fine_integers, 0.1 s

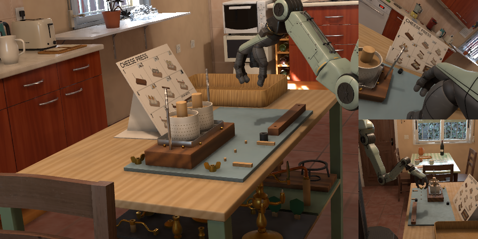R 552 -319 192, 6 -3 -100, 88 -47 7, 48, tips 19 23 149, 31 90 150, 8 89 150, -13 48 79. Base. Camera 87 1520 574, 36 -90 -25, -93 -35 -8
55158,-31864,19195,26480,15806,526,4776,1940,2273,14860,3093,8970,14994,783,8946,15015,-1344,4843,7930,0,0,0

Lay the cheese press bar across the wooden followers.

52683,-35739,16469,25805,17306,307,4753,1946,2295,14861,3089,9005,14992,781,8953,15011,-1349,4921,7890,-3,0,-3
